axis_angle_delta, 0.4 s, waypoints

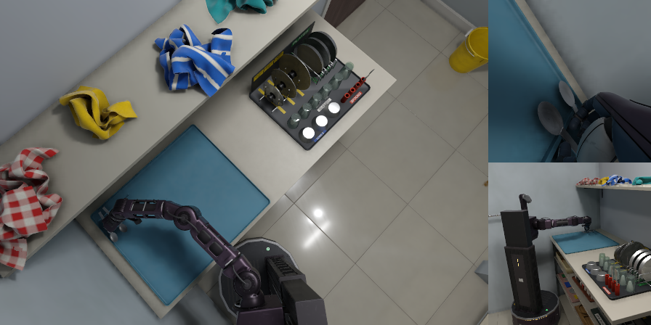R 609 -432 10, 16 -19 -97, 76 66 0, 10, tips 14 24 90, 15 55 91, 5 36 63, -8 34 55, -18 32 50. Base. Camera 62 -360 1290, -3 -21 -98, -99 12 0

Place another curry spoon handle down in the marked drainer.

position: 0.0 0.0 -0.1; rotation: -0.42 -0.90 0.08 0.1; gripper: 0.3; thumb: 0.0 0.5 0.0; index: 0.0 -0.4 0.1; middle: 0.0 0.0 -0.1; ring: 0.0 0.0 -0.1; little: 0.0 0.0 -0.1
base: 0.0 0.0 0.0
